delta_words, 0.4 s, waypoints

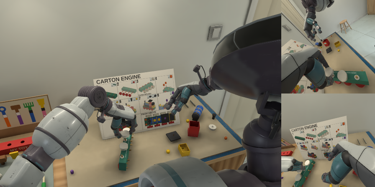R 152 616 791, -61 69 -39, -17 36 92, 34, tips 21 20 153, 21 95 155, 9 54 92. L -56 703 722, 1 100 2, -91 2 -42, 19, tips 22 -30 153, 23 -83 155, 9 -56 79. Base. Camera 822, 1 56 83, 100 -2 0

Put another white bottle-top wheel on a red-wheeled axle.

R right 0 open 1t500501500m500501500 L down 4 tipaway 0 close 15t501491499i501507499m500501500
